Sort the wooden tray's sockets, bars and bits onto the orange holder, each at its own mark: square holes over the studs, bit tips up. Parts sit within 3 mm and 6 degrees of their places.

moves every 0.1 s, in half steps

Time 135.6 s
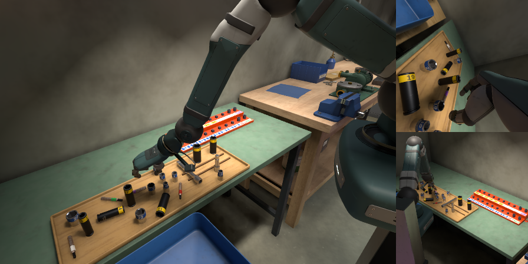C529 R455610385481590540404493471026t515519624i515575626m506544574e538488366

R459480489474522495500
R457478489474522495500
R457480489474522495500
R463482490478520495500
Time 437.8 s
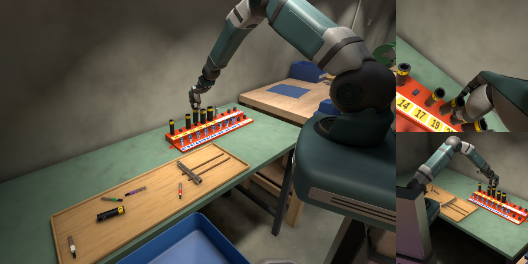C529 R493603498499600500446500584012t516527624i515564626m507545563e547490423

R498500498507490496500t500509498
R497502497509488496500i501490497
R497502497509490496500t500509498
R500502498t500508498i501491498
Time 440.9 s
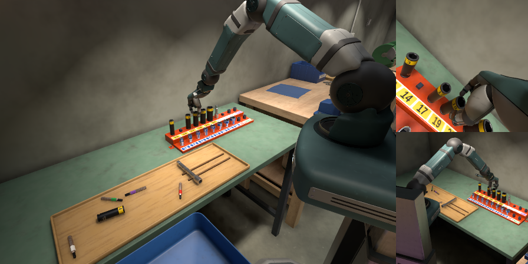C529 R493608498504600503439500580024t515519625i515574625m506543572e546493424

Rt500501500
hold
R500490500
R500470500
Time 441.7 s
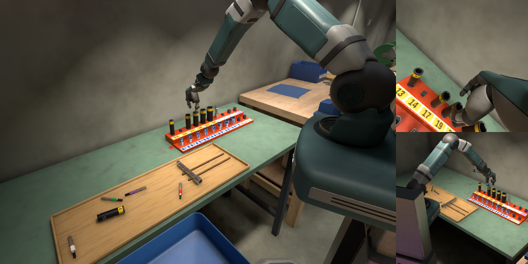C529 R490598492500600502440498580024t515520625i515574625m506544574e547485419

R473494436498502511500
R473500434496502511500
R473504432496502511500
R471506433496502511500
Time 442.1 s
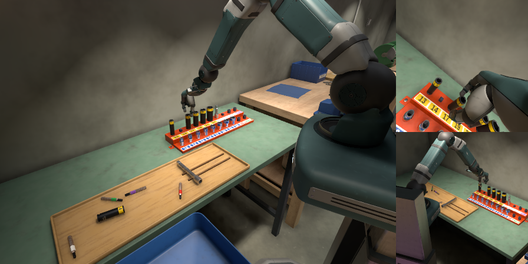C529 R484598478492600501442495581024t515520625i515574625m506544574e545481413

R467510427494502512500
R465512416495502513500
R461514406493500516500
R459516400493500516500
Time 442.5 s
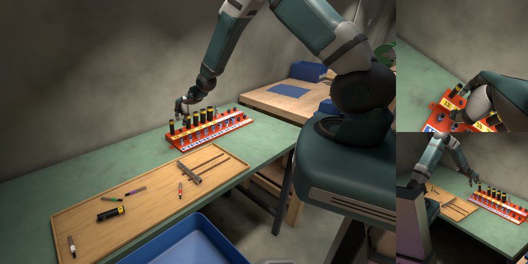C529 R478601462483599497443493582024t515520625i515574625m506544574e541479407

R457516401491500516500
R457516401491498516500
R457516399489498517500
R457516399489498517500
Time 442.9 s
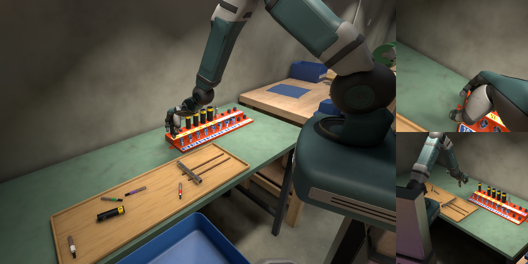C529 R468604439470595490443491582024t515520625i515574625m506544574e535479401

R457516399489496515500
R457516399487496515500
R457514399487496515500
R457516399487494515500
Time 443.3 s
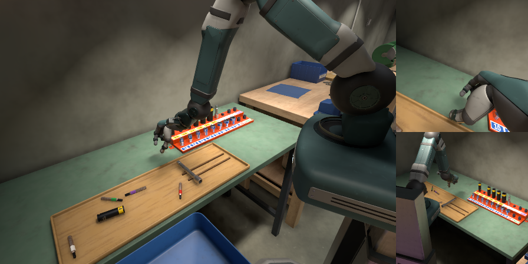C529 R459607418461590481442492581024t515520625i515574625m506544574e528481393

R457516401487494513500
R458514403485494514500
R461514406485496514500
R464514414486496511500
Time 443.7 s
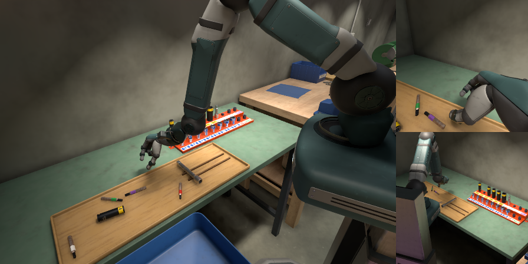C529 R450610398453583471440494579024t515520625i515574625m506544574e521485385

R468516421488496509500
R469516427488496509500
R470520429488496509500
R470526429488496509500
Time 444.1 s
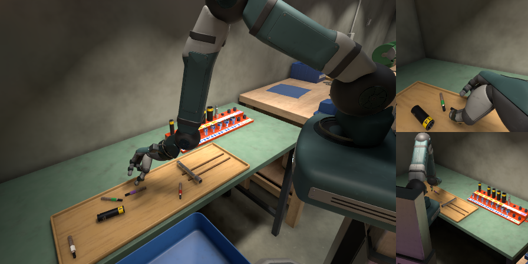C529 R443614383449577462437498578024t515520625i515574625m506544574e516491378

R474534438489496507500
R481540453491498504500
R490538472495498503500
R495530487
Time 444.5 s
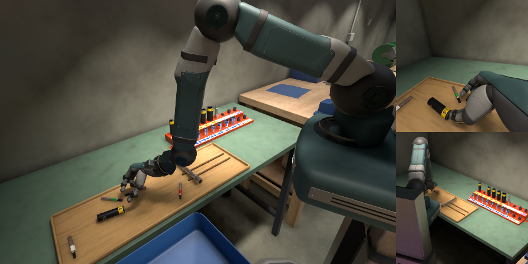C529 R440622374448574457436500577024t515520625i515574625m506544574e510499374

R499518496
hold
hold
R500500502
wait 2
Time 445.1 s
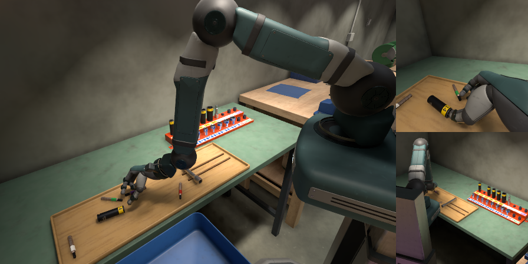C529 R440623374448574457436500577024t515520625i515574625m506544574e509502374

hold
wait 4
R489500488498498500500t500503499i500498500
R477502479498496500500t500507499i501494500m500500498
R469502472500494500500t500502500i500499500m500500501
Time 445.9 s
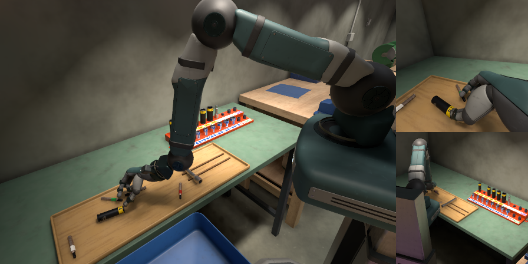C529 R437624371449573455434500575018t515524624i516571625m506544573e509502372

R467502471500494500500t500498500m500500501
R472502474500494500500
R476502477500494500500
R481504480
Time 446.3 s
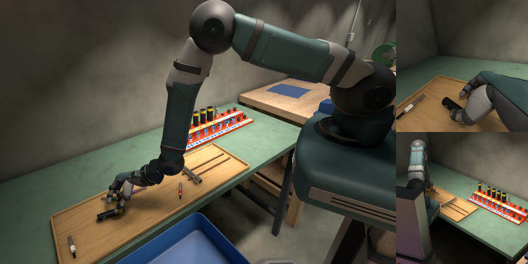C529 R431624366451573453431500573022t515521624i515573625m506544574e507504369

R484510483500496500500
R490518490
R495524495
R498522498
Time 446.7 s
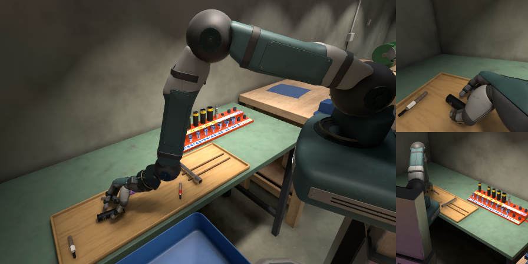C529 R429628364451573453430500572022t515521624i515573625m506544574e506508368

R500516500
R502510502
hold
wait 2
Rt500504500i500496500
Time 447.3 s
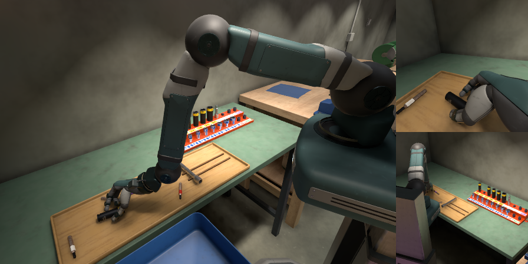C529 R429630364451573453430500572022t515521624i515573625m506544574e505510368

hold
Ri500496500
Rt500503500i500496500
Ri500496500
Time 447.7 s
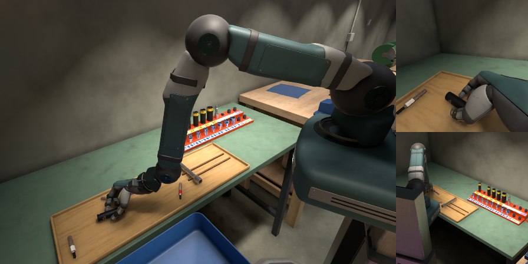C529 R429630364451573453430500572016t516525624i515568625m506544574e505510368

Rt500503500i500496500
Rt500503500i500496500
Rt500503500i500496500
Rt499500500i500499500
Rt500504499i501496498m500500498
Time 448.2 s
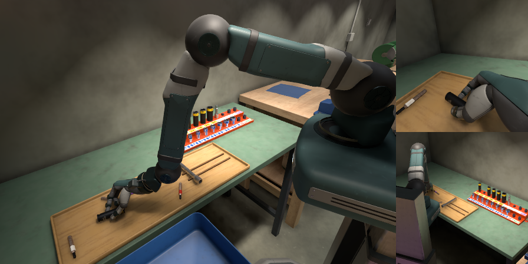C529 R429630364451573453430500572012t516527624i515565626m506544574e505510368

Rt500507499i501493498m500500497
Rm500500497
Rm500500497
Rt500507498i500493498m500500497
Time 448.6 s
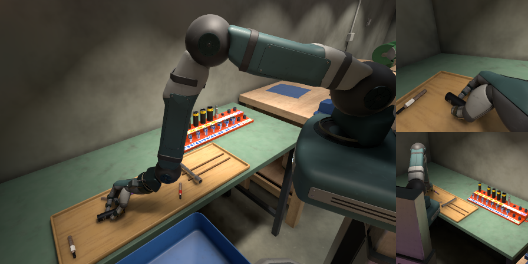C529 R429630364451573453430500572010t516528624i516563625m506544571e505510368

Ri501492498m500500497
Rt500508498m500500497
hold
R500498498505496495500t501507499i501493499m500500497
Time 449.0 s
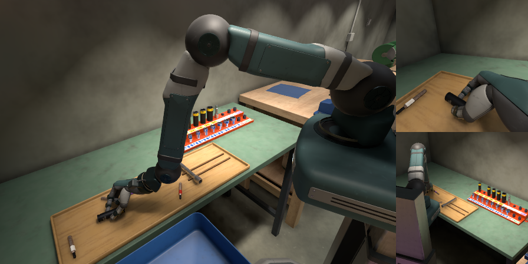C529 R429630364452574453430500572010t515529624i515563625m507544567e505510368

R498498498511490487500m500500497
R496496499519484483500t501506499m500500497
R496498499520480481500i500494498m500501498
R495498497521480483500t500506498i501494498
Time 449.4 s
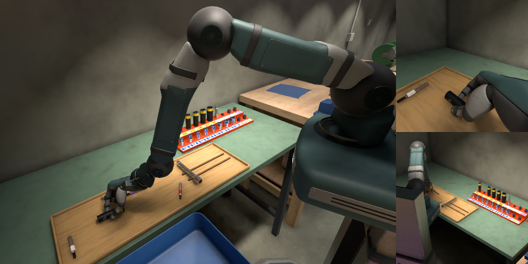C529 R429630364466584458422500563011t516528624i515563625m507545564e506507368

R495498497521478483500
R497498497521478485500m500500501
R497498497520478487500
R497498497520476487500
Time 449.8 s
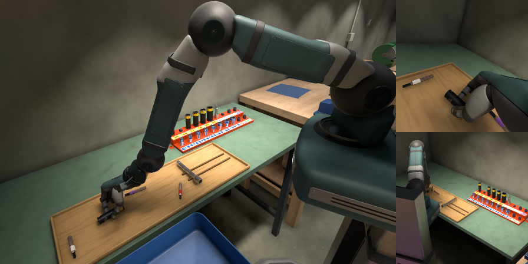C529 R429630363481593467413500549010t516528624i516563625m507545564e507505367

R495498497520476489500
R495498497521476491500
R497498497519474492500
R497498497515480495500
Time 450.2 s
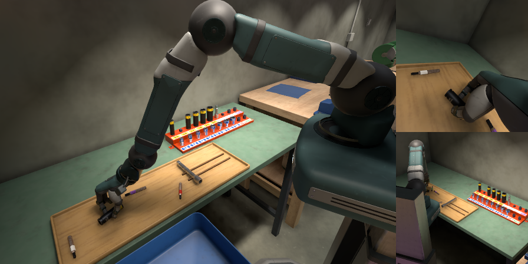C529 R428630363493597479406500533010t516529624i516563625m507545564e507504366

R500498498507490496500
hold
hold
Rt500504499i500496499
Rt500501500i500499500
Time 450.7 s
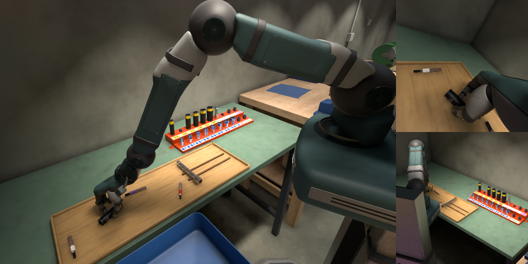C529 R428629363494598481405500530010t515528624i515563625m507545564e507504366

Rt500499500i500501500
Rt500497500i500503500
Rt500495500i500505500
Rt500493500i500508500m500500502
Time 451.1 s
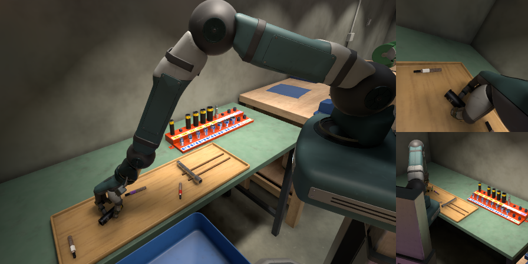C529 R428629363494598480405500531017t515524624i516567625m507545565e507504366

Rt500496500i500506500m500499507
Rm500499507
Rm500500506
Rm500500503
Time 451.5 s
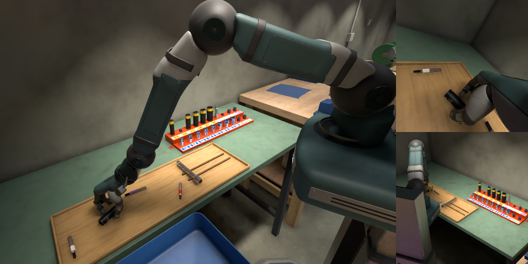C529 R428629363494598480405500531022t515521624i516572625m507544572e507504366

R500498500m500500502
R500484500
R500466502
R505458511
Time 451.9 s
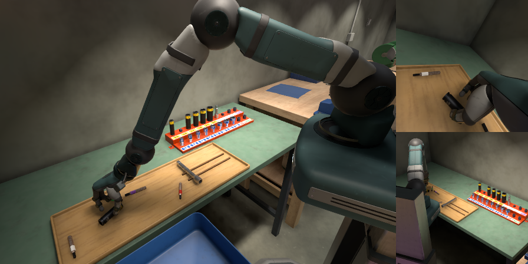C529 R428625364494598481405500531022t515521624i516572625m507544574e508502366

R509462521502502500500
R511478530502502500500
R512494534502502500500
R508506525502502500500
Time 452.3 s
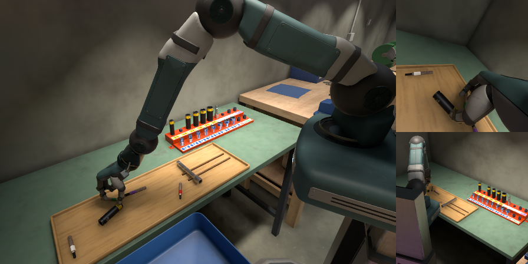C529 R430621370494598482405500532022t515521624i516572625m507544574e511497369

R505512511
R501510504
R500504502
hold
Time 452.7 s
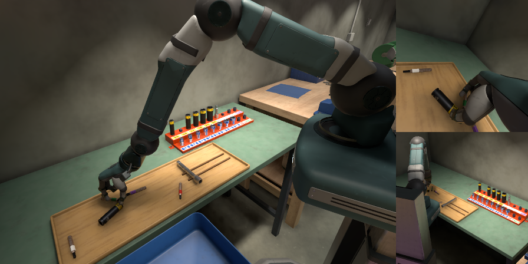C529 R431623370494598483405500532022t515521624i516572625m507544574e510498369

hold
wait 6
R502500502496504501500t500502500i500497500
R504502501493510504500t500505500i500494499m500500498
R506504501489514505500t500502500i500498500m499500500
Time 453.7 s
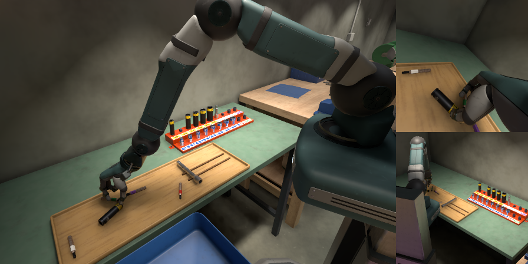C529 R431623370492598480407500536018t515523624i516570625m507544573e510498370

R506504501489516505500t500499500i499502500
R506504501489514505500m500500502
R506504501491512504500i500502500
R504504501493510504500
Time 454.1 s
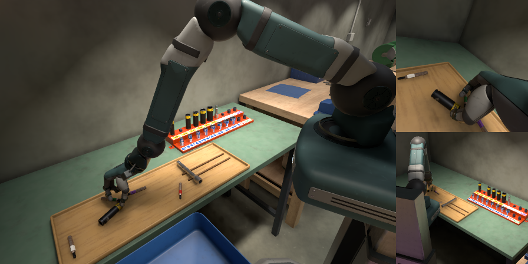C529 R432624370487596474411500545020t515523624i515571625m506544574e510498370

R502506502495508503500
R502516500
R502526500498502500500
R502526500
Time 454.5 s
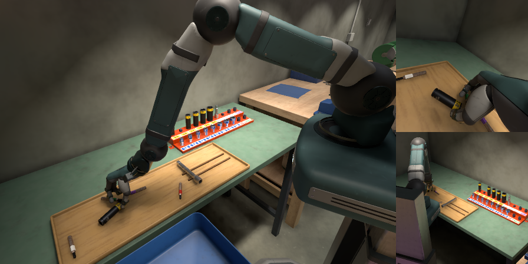C529 R433627370484595471413500549020t515522624i515572625m506544575e509501370

R500520500
R500512500
hold
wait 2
Rt500504500i499496500
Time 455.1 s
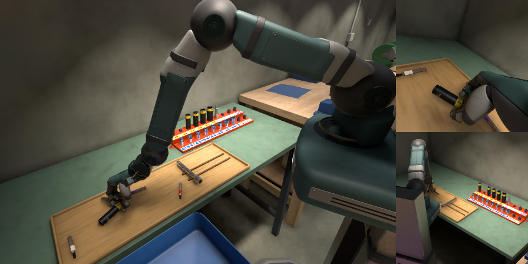C529 R433630370484594471413500549020t515523624i515571625m506544575e508503370

hold
Rt500504500i500495500
Rt500503500i500495500
Rt500503500i500495500
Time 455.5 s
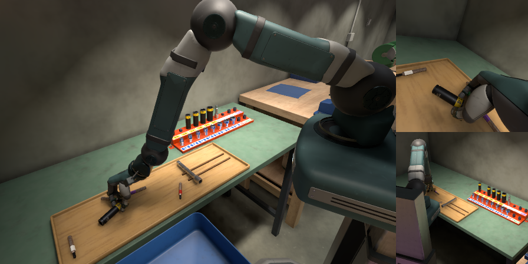C529 R433630370484594471413500549012t515527624i515566625m506544575e508503370

Rt500503500i500495500
Rt500503500i501495500
Rt500499500i500498499
Rt500503499i501495498m500500498
Rt501507499i501493498m500500497
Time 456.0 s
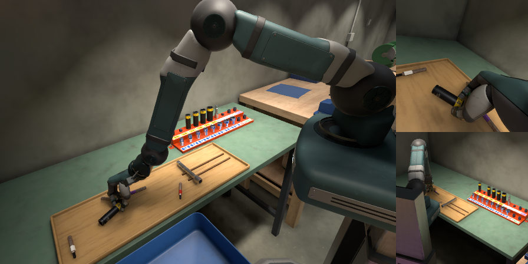C529 R433630370484594471413500549010t515528624i515562625m506544574e508503370

Rt501507498m500500497
Rt501507499m500500497
Rm500500497
Rm500500497
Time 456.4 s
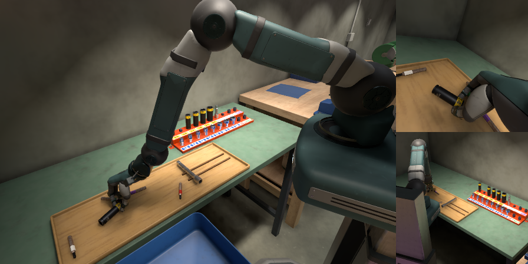C529 R433630370484594471413500549009t515529624i515562625m507544570e508503370

Rt500507498m500500497
R500492498500498500500
R497478495504494499500m500500497
R493468489505490497500
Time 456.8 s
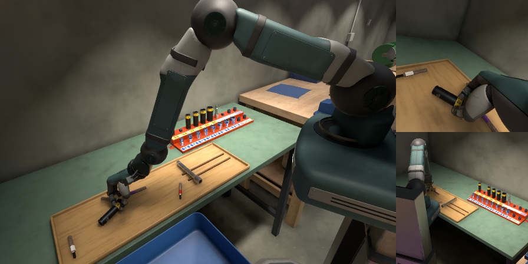C529 R432628370485595472412500547009t515529624i515562625m507544567e509501370

R493468485509486496500i501493498m500500497
R490470484511484495500
R490474484511482495500
R490478484511482495500
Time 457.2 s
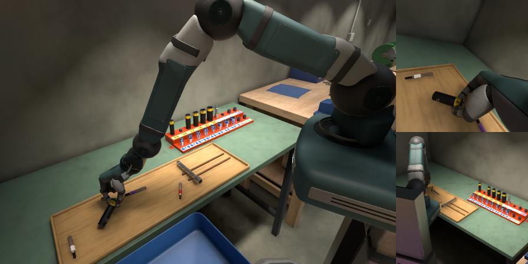C529 R431622367491597478407500537009t515529624i515562625m507544564e511497368

R490482484511480495500
R492486483511480495500
R493488485511480495500
R493488485512480497500
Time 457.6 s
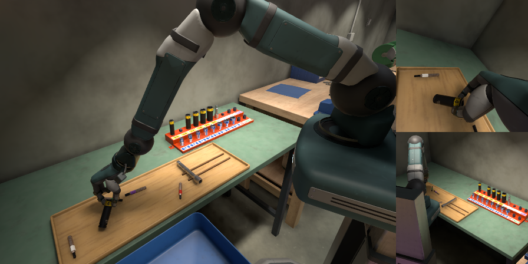C529 R429619364497599486403500523009t515529624i515562625m507544564e511496366

R493488485512480499500
R493490485512480499500
R493492485512482499500
R493494485512482499500
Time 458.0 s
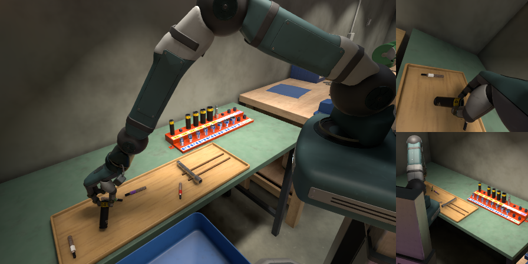C529 R428617362499600495400499509009t515529624i515562625m507544564e511495364

R495494487512482499500
R495486487510482500500
R495474487510484500500
R498468490506488499500
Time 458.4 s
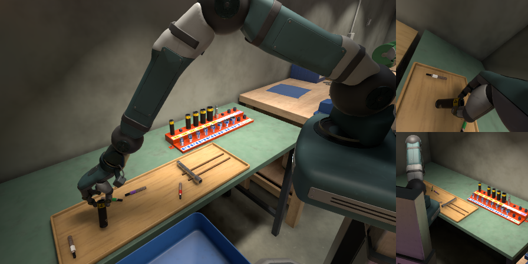C529 R426614359499600503400500496009t515529624i515562625m507544564e512494363

R499474496
R500482500t502507498m500501499
R500492500500500500500
hold
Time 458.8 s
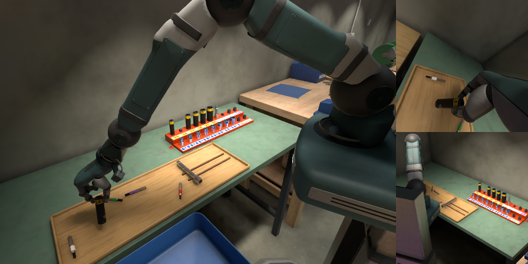C529 R426610359500600504400500494009t516529624i515562625m507545563e513492362

hold
R500480500t500509498i501491497
R503462503i501490497
R511452520502502502500t500510498
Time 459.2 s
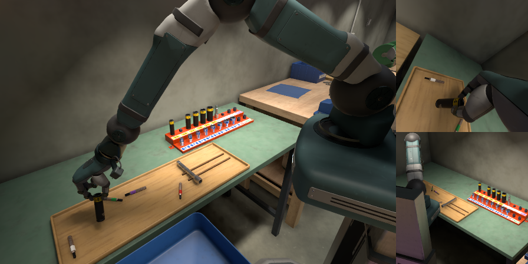C529 R426607359500600504400500494009t516529624i515562625m507545563e515489362

R519456541504502501500
R525466556504502501500
R527476564507504503500
R529484567507504503500
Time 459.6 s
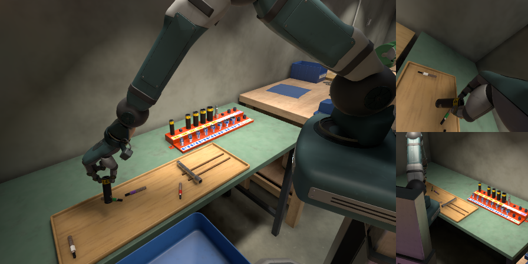C529 R431599369498600508400498496009t516529624i515562625m507545563e520482367

R530490569507504503500
R530492569508504500500
R530494571508504500500
R534494578509504502500
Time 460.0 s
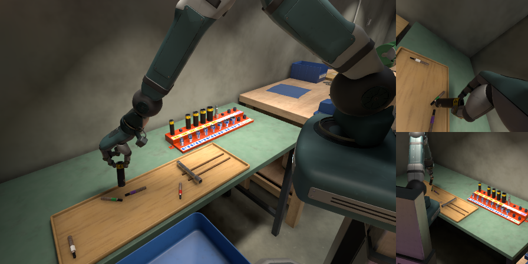C529 R437598384497599513400497499009t516529624i515562625m507545563e524479372

R538496588509506502500
R539496594511508502500
R542496597510508500500
R543494599512508499500
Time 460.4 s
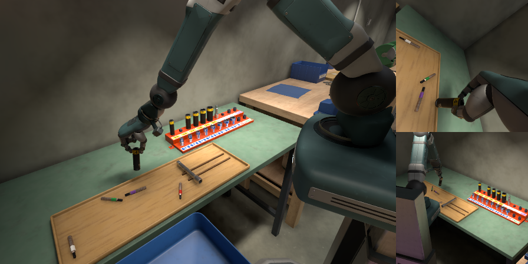C529 R445597403497598520400496503009t516529624i515562625m507545563e528476380

R543494599512508499500
R543494601513508501500
R543496601512508499500
R545496599512508499500
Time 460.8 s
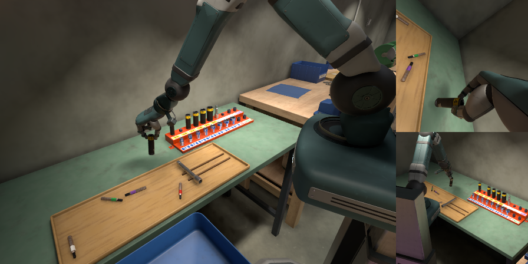C529 R454596423498596529400495509009t516529624i515562625m507545563e532475388

R543496599512508499500
R543496599512508497500
R542496597512508497500
R540496589512508497500
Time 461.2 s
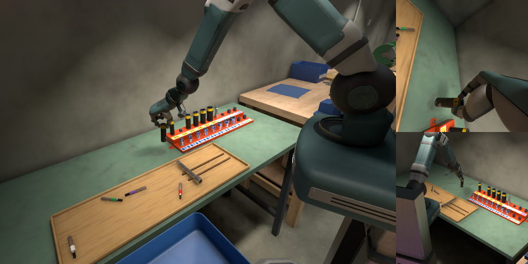C529 R462595444501593537401495514009t516529624i515562625m507545563e535476395

R537496582510506498500
R533496575510506498500
R530498571508506498500
R530502569507506496500
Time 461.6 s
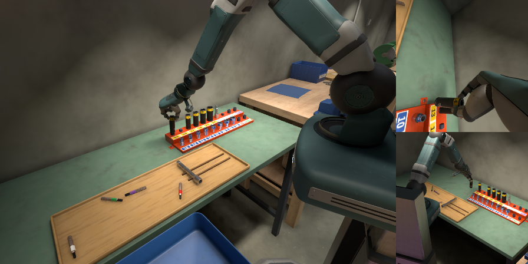C529 R469595460504590542402496518009t516529624i515562625m507545563e538477402

R531504567507504496500
R529508565510504498500
R528516563508504498500
R523528550505504497500
